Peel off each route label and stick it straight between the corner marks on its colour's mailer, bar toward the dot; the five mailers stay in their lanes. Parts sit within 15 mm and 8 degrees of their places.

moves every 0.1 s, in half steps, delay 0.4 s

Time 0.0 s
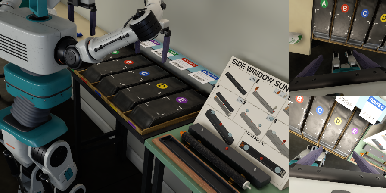C530 R519661614500600500581500441128e509600540 L437659674500600500581500441128e368604702

hold
B497500498
B489500493
B479500487
B468501480
R498498495 B459501474
B450501468
B444502464
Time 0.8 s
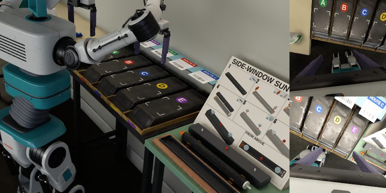C530 R518661610500600500580500440128e508600537 L437659672500600500580500440128e368604701

B439502461
B435502458
L500500500 B433503457
B433503457
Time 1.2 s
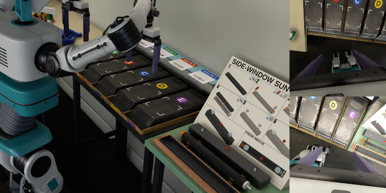C530 R507661584500600500575500434128e493600515 L431659652500600500575500434128e366604689

L500500500 B435503458
B439502461
B444502464
B450502468
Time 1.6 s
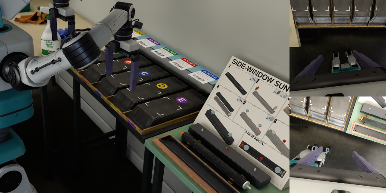C530 R487661548500600500566500425128e465601482 L421659625500600500566500425128e361604670

B458501472
B467501478
B477500485
R503502503 L500502504 B487500492
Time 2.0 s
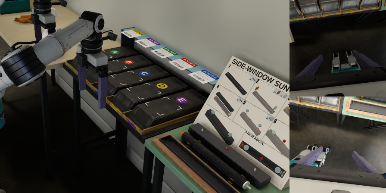C530 R465661517500600500557500418128e434601453 L408659601500600500557500418128e353604652

B498500495
B508500488
L504500502 B517500475
L505500498 B524499460
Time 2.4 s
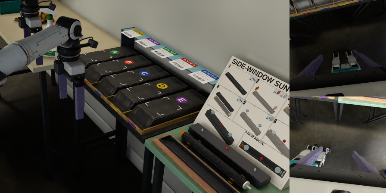C530 R452661502500600500552500414128e415601439 L400659590500600500552500414128e348604643

B531498448
R502500496 B537498439
L503502499 B542498432
B544497428
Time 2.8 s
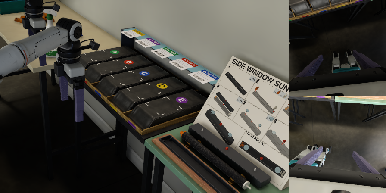C530 R454661498500600500547500412128e413600437 L407659589500600500547500412128e355604644

B544496427
B543497429
B540498434
B535498442
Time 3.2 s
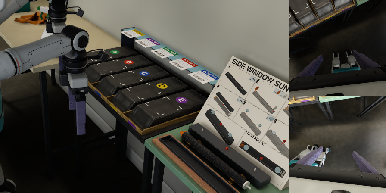C530 R461661482500600500529500404128e409601430 L432659580500600500529500404128e389604644

B528498453
B520499466
R497500501 L497498501 B512500479
R498498504
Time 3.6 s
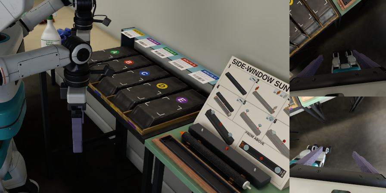C530 R465661463500600500509500400128e403601423 L456659565500600500509500400128e429604636

L498498504
R499498502
hold
hold
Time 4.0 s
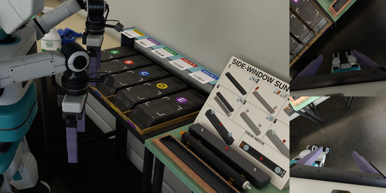C530 R465661454500600500499500400128e399601419 L466659556500600500500500400128e448604629

hold
hold
L513506516506504496460
L529514534512510492460
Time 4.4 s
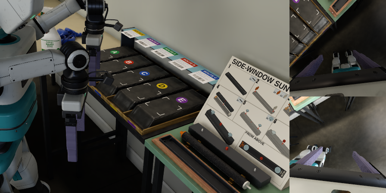C530 R465661455500600500500500400128e399600420 L465659557500600500500500400128e448604629

L540520549517514490460
L549522560521518485500
L552524563524520484500
L552524563525520482460
L552522561525520482478
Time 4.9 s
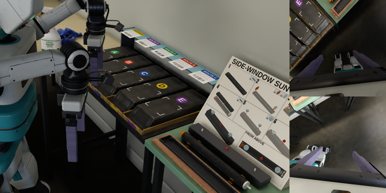C530 R465661455500600500500500400128e399600420 L468660560503600504496504400128e448605630

L551520559525520482500e493498510
L549518558527518483500
L550516556525518482500
L550518556524520484500
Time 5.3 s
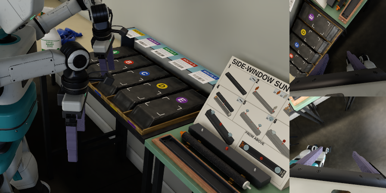C530 R465661455500600500500500400128e399600420 L479666574516597519484522404069e448607633

L550518556524520484500
L550518556525520482500
L553516555525520482500
L554516557524520484500
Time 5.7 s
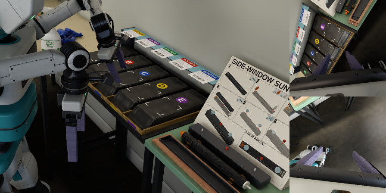C530 R465661455500600500500500400128e399600420 L492670588534587535473544414066e447608636

L554518557524520484500e490510524
L557518561525520482500
L560516562525520482500
L565520567524520484500
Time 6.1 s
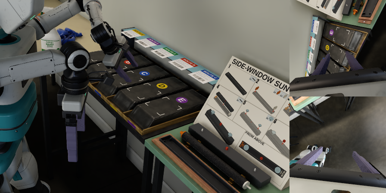C530 R465661455500600500500500400128e399600420 L502674598548577543468560427066e446610640

L570522571524520484500
L571522573521518485500e487544540
L573522574516514487500e487558542
L573524574513510490500e486556538
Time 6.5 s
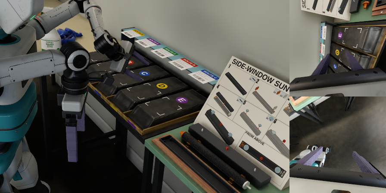C530 R465661455500600500500500400128e399600420 L515677612563561547467577445066e444614646

L573522574509508493500
L573518570
L570516566
L566514560
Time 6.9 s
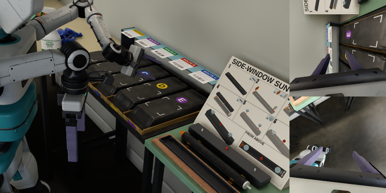C530 R465661455500600500500500400128e399600420 L530682627575547547469587462066e442623654

L561510552e510528496
L554506542
L548502535
L539498525
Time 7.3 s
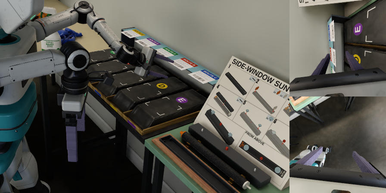C530 R465661455500600500500500400128e399600420 L546687642578543546471590467066e441630657

L527500518
L515500511
hold
hold
